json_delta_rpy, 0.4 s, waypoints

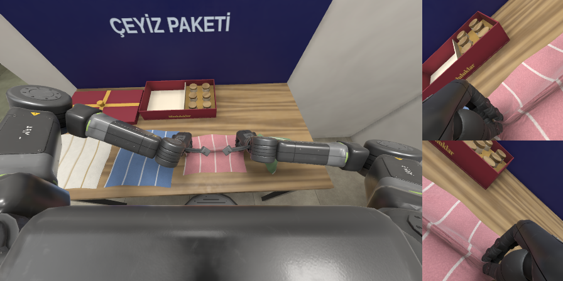R 346 -126 46, 0 1 -100, 99 11 0, 0, tips 15 40 125, 23 51 126, 7 51 125, -10 43 56, -22 42 51. L 337 99 46, 0 0 -100, -100 3 0, 0, tips 15 -40 125, 23 -52 126, 4 -50 125, -10 -43 56, -22 -42 51. Base. Head 0 60. Camera 64 0 614, 49 0 -87, 0 -100 0

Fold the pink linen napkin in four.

{"right": {"position": {"x": 8.9, "y": -2.6, "z": 44.8}, "rotation": {"roll": -0.3, "pitch": 0.0, "yaw": -0.1}, "thumb": {"thumb_x": 3.3, "thumb_y": 31.1, "thumb_z": -14.2}, "index": {"index_x": -4.1, "index_y": -17.4, "index_z": -8.2}, "middle": {"middle_x": -1.9, "middle_y": -13.7, "middle_z": -7.2}, "ring": {"ring_x": -0.1, "ring_y": 0.3, "ring_z": -0.1}, "little": {"little_x": 0.5, "little_y": -0.3, "little_z": 0.2}}, "left": {"position": {"x": 8.3, "y": 1.6, "z": 45.5}, "rotation": {"roll": 0.3, "pitch": 0.0, "yaw": 0.0}, "thumb": {"thumb_x": 3.0, "thumb_y": -30.3, "thumb_z": -14.8}, "index": {"index_x": -3.3, "index_y": 17.7, "index_z": -7.5}, "middle": {"middle_x": 1.4, "middle_y": 12.7, "middle_z": -7.4}, "ring": {"ring_x": 0.1, "ring_y": 0.4, "ring_z": 0.0}, "little": {"little_x": 0.4, "little_y": 0.0, "little_z": 0.0}}}
